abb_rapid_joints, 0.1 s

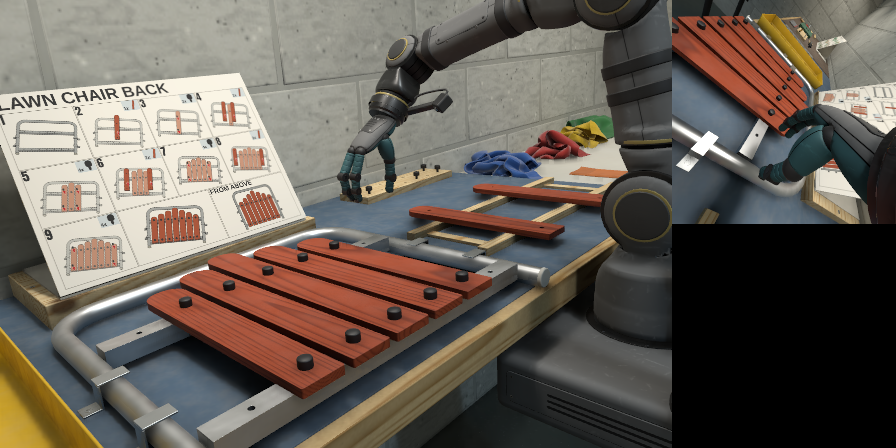R joints -2 4 2 103 39 70 -91, 420 133 104, 1 0 -100, 13 99 0, 55, tips 13 6 104, 20 73 105, 5 73 105. Torso joints 428. Base. Camera -164 724 289, 73 -63 -27, -67 -73 -10
MoveAbsJ [-1.9,3.7,2.2,102.9,39.1,69.6,-91.4], vmax, fine, tool0;
g_MoveTo 54.8;
Set_thumb [12.7,5.7,104.5];
Set_index [20.3,73.2,105.5];
Set_middle [5.0,73.1,105.3];
Set_torso [427.7];
Set_base [0.0,0.0,0.0];

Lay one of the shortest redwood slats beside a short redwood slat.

MoveAbsJ [4.7,3.8,-3.1,102.8,38.2,78.0,-101.5], vmax, fine, tool0;
g_MoveTo 54.9;
Set_thumb [12.9,5.0,104.5];
Set_index [20.3,73.3,105.5];
Set_middle [5.0,73.3,105.8];
Set_base [0.0,0.2,0.0];
